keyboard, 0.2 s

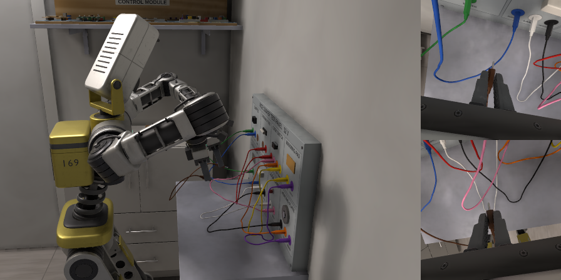R -5 511 1127, 24 96 10, 10 8 -99, 11. L 44 540 1307, 33 94 -6, 7 -8 -99, 11. Base. Camera 685, 0 32 95, 100 -1 0

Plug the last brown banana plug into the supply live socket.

R> d12 r36 w22 i4 e1 l3 x11 L> a2 r43 w5 k3 q1 l4 x11
